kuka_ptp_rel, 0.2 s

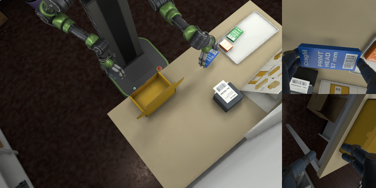R joints -20 -47 125 -20 -74 -2, 268 -217 872, 70 7 -71, 58 52 63, 54, tips 0 -36 145, 12 35 147, -12 35 147. L joints -5 6 97 -39 -100 -76, 536 254 918, 24 -1 -97, -21 98 -6, 114, tips 0 66 146, 12 -65 147, -12 -65 147. Torso joints 727. Base. Camera 948 -308 2334, -33 8 -94, 61 78 -14

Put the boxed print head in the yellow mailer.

R: GRIP(54.7)
L: PTP_REL {A1 -7.14, A2 -1.61, A3 2.57, A4 0.23, A5 -2.28, A6 4.54}
L: GRIP(99.5)
